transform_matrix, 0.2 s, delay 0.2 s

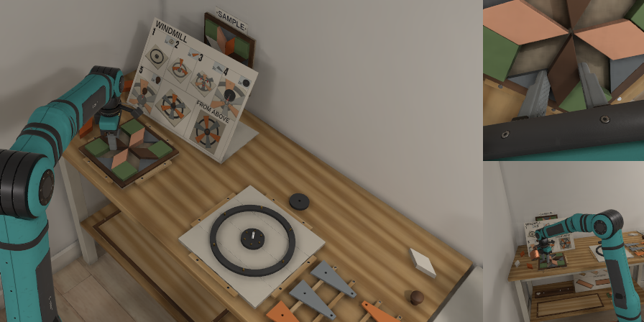R 517 507 31, 0 0 -100, -57 -82 0, 37. Camera 74 -638 1176, 45 54 -71, 81 -59 7
matrix: 0.820 -0.573 0.000 0.517 -0.573 -0.820 0.004 0.507 -0.002 -0.003 -1.000 0.031; gripper: 0.037

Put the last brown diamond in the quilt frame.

matrix: 0.820 -0.572 0.000 0.516 -0.572 -0.820 0.002 0.508 -0.001 -0.001 -1.000 0.028; gripper: 0.031
